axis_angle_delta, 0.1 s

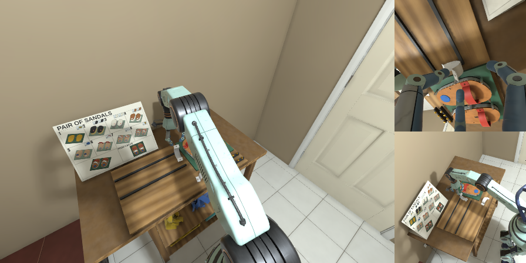R 521 -304 108, -17 9 -98, 23 -96 -13, 69, tips 0 -32 147, 55 32 146, -28 16 146. Base. Camera 23 143 737, 46 -61 -65, -80 -60 0

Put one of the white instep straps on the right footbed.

position: 0.1 -0.2 -0.3; rotation: -0.10 0.22 -0.97 8.4; gripper: 6.9; thumb: 0.0 0.0 0.0; index: -0.1 0.0 0.0; middle: 0.0 0.0 0.0
base: 0.0 0.0 0.0
